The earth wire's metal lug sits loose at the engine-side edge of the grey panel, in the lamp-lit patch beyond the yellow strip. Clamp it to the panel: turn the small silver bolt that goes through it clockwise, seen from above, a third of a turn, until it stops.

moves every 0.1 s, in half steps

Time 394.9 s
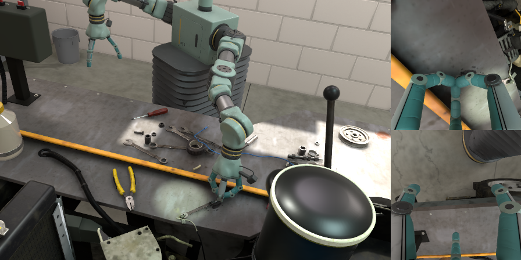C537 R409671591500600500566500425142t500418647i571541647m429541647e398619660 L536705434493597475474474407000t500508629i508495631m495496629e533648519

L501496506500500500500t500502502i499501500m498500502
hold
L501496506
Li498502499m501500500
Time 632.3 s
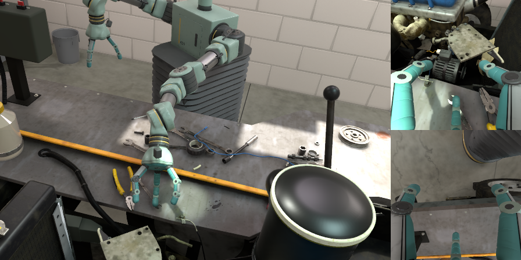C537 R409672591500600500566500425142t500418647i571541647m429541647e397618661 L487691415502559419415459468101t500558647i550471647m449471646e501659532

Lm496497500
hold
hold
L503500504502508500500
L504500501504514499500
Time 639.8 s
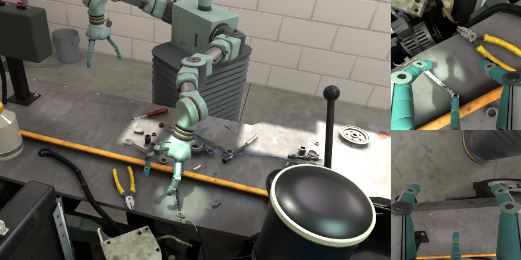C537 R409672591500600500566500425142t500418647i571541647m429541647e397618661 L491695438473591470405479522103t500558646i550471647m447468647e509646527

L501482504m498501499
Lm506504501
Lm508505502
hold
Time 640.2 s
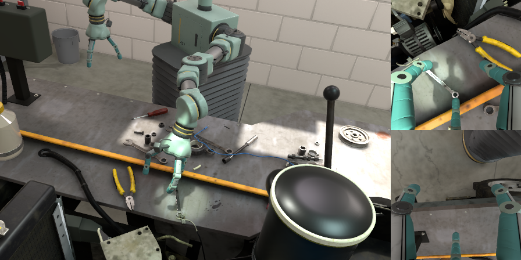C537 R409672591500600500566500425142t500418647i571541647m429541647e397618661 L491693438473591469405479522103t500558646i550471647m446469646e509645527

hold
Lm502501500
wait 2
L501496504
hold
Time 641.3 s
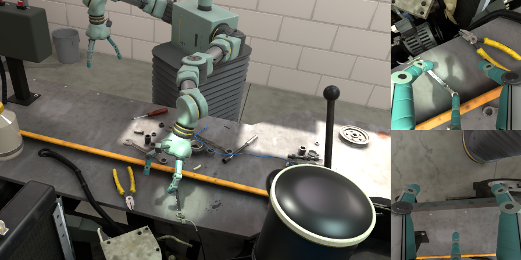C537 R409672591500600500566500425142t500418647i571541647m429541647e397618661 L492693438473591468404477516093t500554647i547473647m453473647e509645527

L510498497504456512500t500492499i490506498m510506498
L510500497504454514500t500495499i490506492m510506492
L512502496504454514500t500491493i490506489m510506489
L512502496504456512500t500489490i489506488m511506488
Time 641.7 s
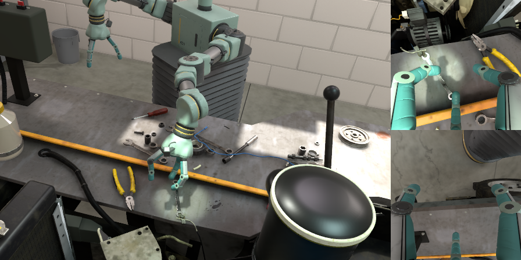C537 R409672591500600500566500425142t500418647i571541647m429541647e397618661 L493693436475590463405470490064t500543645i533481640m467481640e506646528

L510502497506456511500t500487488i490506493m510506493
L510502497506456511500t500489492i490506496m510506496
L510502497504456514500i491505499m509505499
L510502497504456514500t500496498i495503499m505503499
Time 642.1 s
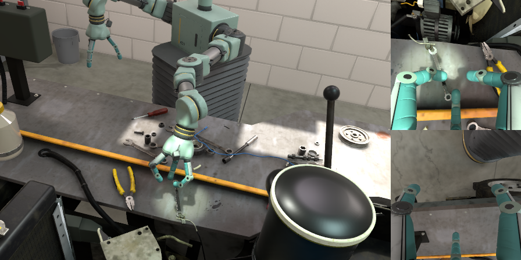C537 R409672591500600500566500425142t500418647i571541647m429541647e397618661 L495694435479589461413465466036t500529633i522488633m478488633e506647529

L510502497504454514500t500497500i495502500m505503500
L510502497504454512500t500494500i497502500
L510504499504454512500t500493500
L510504499504456512500
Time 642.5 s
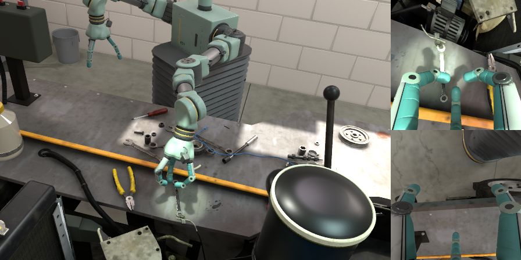C537 R409672591500600500566500425142t500418647i571541647m429541647e397618661 L496695434483589458426460446027t500524633i518490633m483490633e505649529

L510504497504456514500t500500499i499501499m501501499
L510504497504456514500t500499499i496502498m504502498
L510504497506456513500t500498500i499500500m501500500
L510504497506456511500t500498500i498501499m502501499
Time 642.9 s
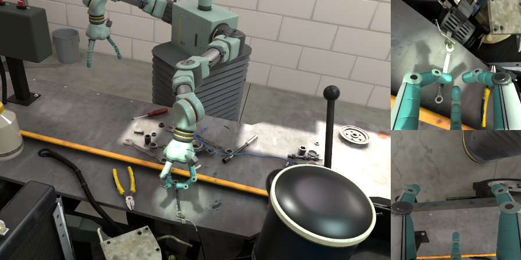C537 R409672591500600500566500425142t500418647i571541647m429541647e397618661 L498697433488589456447457427020t500521632i515492632m485492632e505650529

L510504497504454512500i502499501m498499501
L508504497504454514500
L510504499504454514500
L510506499504456514500
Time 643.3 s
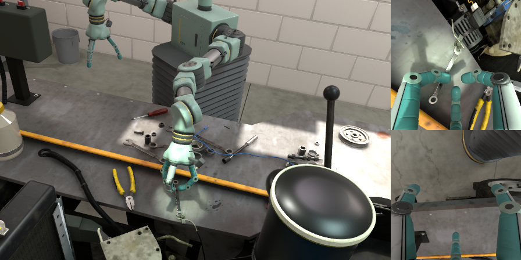C537 R409672591500600500566500425142t500418647i571541647m429541647e397618661 L499698431493590456471456415022t500519632i516491632m484491632e508651527

L508508499504458512500
L508510499503466510500
L508510499503476506500
L506512501501486504500
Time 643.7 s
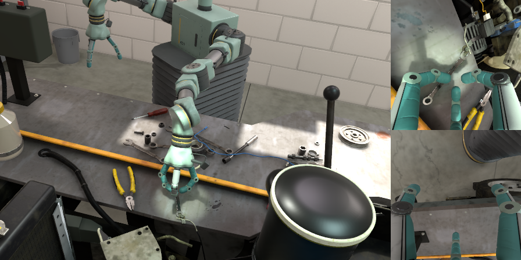C537 R409672591500600500566500425142t500418647i571541647m429541647e397618661 L501700430497590457492457410022t500519632i517491632m484491633e512651526

L504510503500494502500
hold
L503500506
hold
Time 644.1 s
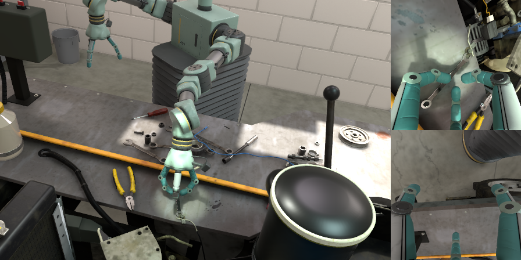C537 R409672591500600500566500425142t500418647i571541647m429541647e397618661 L501702430497590457495457410022t500519632i517491632m484491633e513652525

hold
L501496506
hold
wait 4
L501496508
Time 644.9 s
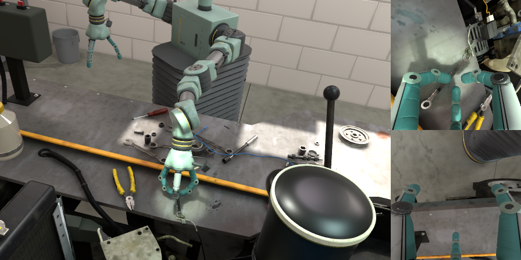C537 R409672591500600500566500425142t500418647i571541647m429541647e397618661 L501702430497590457495457410022t500519632i517491632m484491633e513652525

hold
L501496508
hold
hold
L505502505
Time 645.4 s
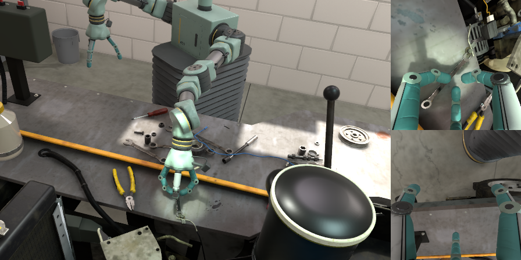C537 R409672591500600500566500425142t500418647i571541647m429541647e397618661 L501702430497590457495457410022t500519632i517491632m484491633e513652525

L507510505
L509514505
L507516505
L505512505
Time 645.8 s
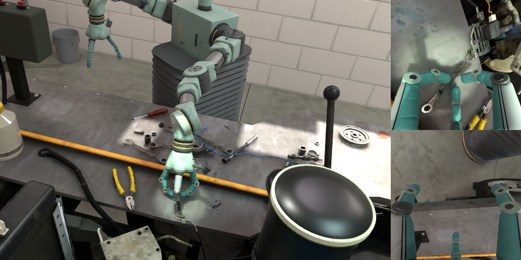C537 R409672591500600500566500425142t500418647i571541647m429541647e397618661 L502704430497590457495457410022t500519632i517491632m484491633e513654525

L505510505
L503504506
hold
hold
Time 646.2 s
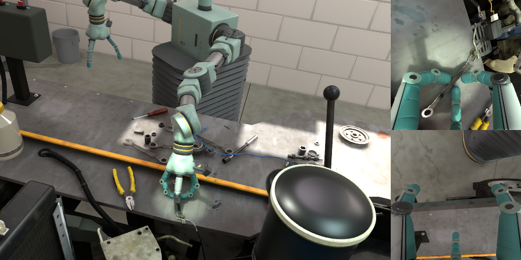C537 R409672591500600500566500425142t500418647i571541647m429541647e397618661 L502706429497590457495457410022t500519632i517491632m484491632e513655525

hold
Lt500496500i497501500m504502500
Lt500495500i496502500
Lm504502500
Lt500496500i496502500m504502500
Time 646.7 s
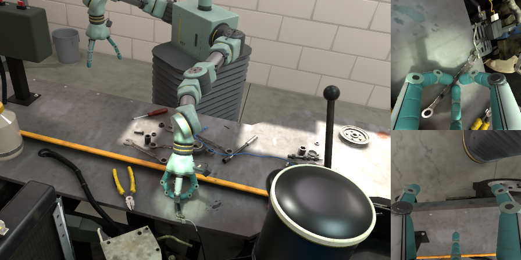C537 R409672591500600500566500425142t500418647i571541647m429541647e397618661 L502706429497590457495457410013t500515632i513493632m487493632e513655525

Lt500496500i496502500m504502500
Li496502500m504502500
Lt500496500i500499500m500499500
Lt500496501
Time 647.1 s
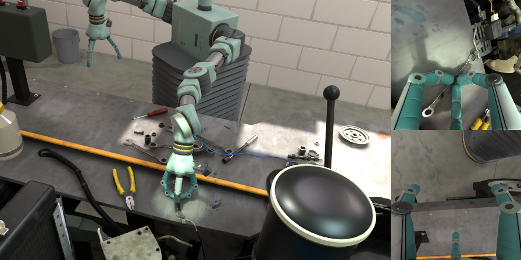C537 R409672591500600500566500425142t500418647i571541647m429541647e397618661 L502706430497590457495457410009t500511632i512494633m488494633e513655525

Lt500496500m500499499
Lt500496500
Lt500500499i498500499m502501499
Lt500499498i496502497m505502497
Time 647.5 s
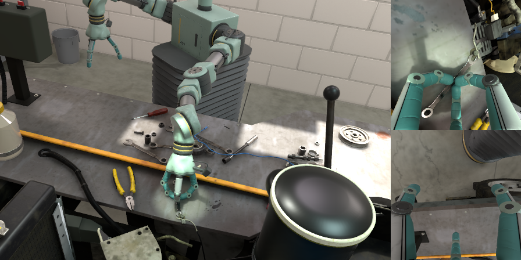C537 R409672591500600500566500425142t500418647i571541647m429541647e397618661 L502706429497590457495457410007t500507632i512493632m488494633e513655525

Lt500497497i493504496m507504495
Li492504495m508504495
hold
hold
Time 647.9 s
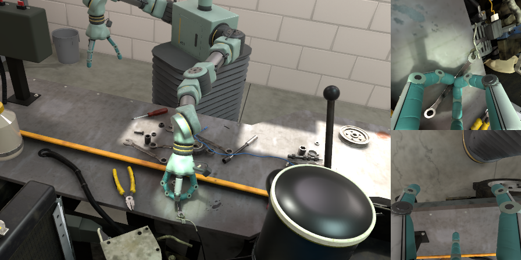C537 R409672591500600500566500425142t500418647i571541647m429541647e397618661 L502706429497590457495457410004t500505630i512495632m488497632e513655525

hold
hold
hold
hold
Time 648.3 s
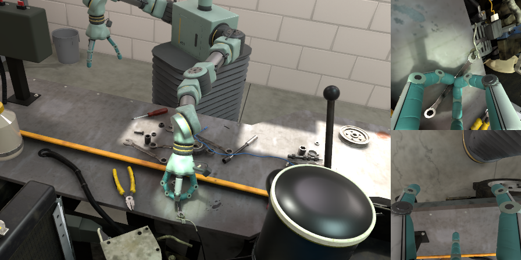C537 R409672591500600500566500425142t500418647i571541647m429541647e397618661 L502706429497590457495457410004t500504630i512495632m489497632e513655525

hold
hold
hold
Lt500501500i495501497m506500497
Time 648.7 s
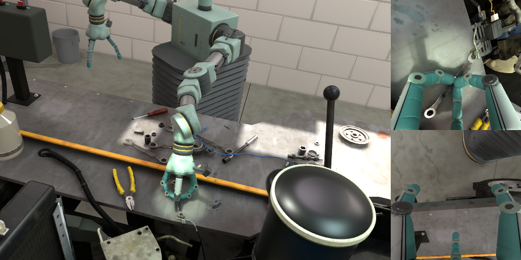C537 R409672591500600500566500425142t500418647i571541647m429541647e397618661 L502706429497590457495457410004t500505630i512495632m489497632e513655525

Lt500502502i497499499m503499499
Lt500501501i496500498m504499498
Lt500499499i493502496m507501496
Lt500497498i492503495m508502495
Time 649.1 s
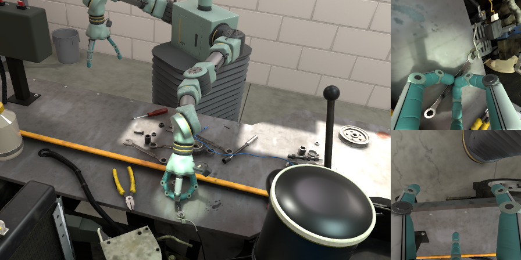C537 R409672591500600500566500425142t500418647i571541647m429541647e397618661 L502706429497590457495457410004t500505630i512495632m488496632e513655525

Lt500498498
hold
hold
Lt500502502i497500499m503499499
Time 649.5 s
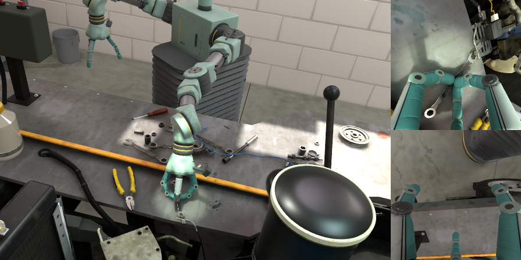C537 R409672591500600500566500425142t500418647i571541647m429541647e397618661 L502706429497590457495457410004t500504630i512495632m488497632e513655525

Lt500501501i495501497m506500497
Lt500499499i492502495m508501495
hold
hold
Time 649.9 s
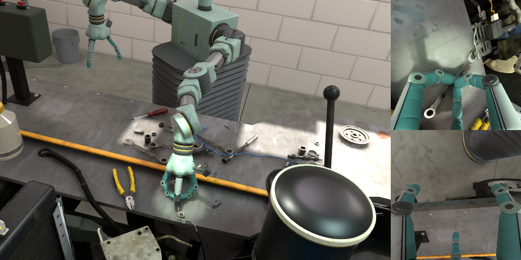C537 R409672591500600500566500425142t500418647i571541647m429541647e397618661 L502706429497590457495457410004t500505630i512495632m489497632e513655525

hold
Lm508501496
hold
hold
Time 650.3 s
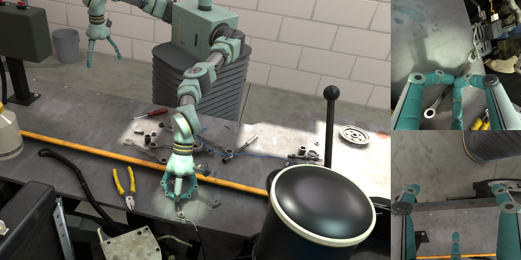C537 R409672591500600500566500425142t500418647i571541647m429541647e397618661 L502706429497590457495457410004t500505630i512495632m489497632e513655525

hold
hold
hold
hold
